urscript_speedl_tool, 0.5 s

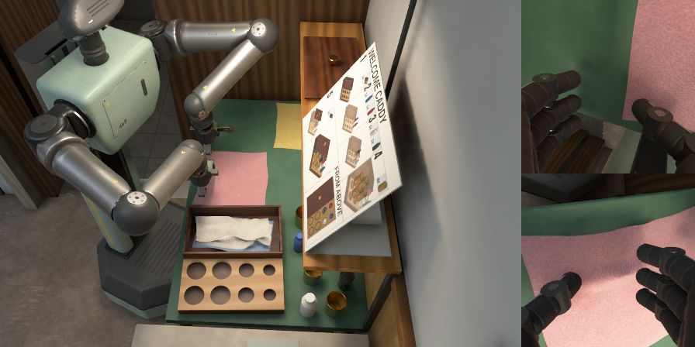R -192 1212 929, 1 92 39, 5 -39 92, 48, tips 0 -33 144, 23 33 146, 0 33 146, -23 33 147. L -187 1212 1110, 1 92 39, -5 39 -92, 45, tips 0 31 144, 23 -32 146, 0 -32 146, -23 -32 146. Base. Camera 2065, 0 78 62, 100 0 0

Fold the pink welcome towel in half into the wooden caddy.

speedl(in_tool([-0.003, 0.014, -0.017, 0.11, 0.00, 0.00]), a=5) # right
rq_move(159) # right
set_thumb([0.000, 0.005, -0.001]) # right
set_index([0.000, -0.003, 0.000]) # right
set_middle([0.000, -0.001, -0.001]) # right
set_ring([0.000, -0.002, -0.001]) # right
speedl(in_tool([0.063, 0.001, -0.040, -0.12, 0.00, 0.00]), a=5) # left
rq_move(159) # left
set_thumb([0.000, 0.026, 0.006]) # left
set_index([0.000, -0.012, 0.002]) # left
set_middle([0.000, -0.012, 0.002]) # left
set_ring([0.000, -0.012, 0.002]) # left
set_base([0.000, 0.000, 0.000])
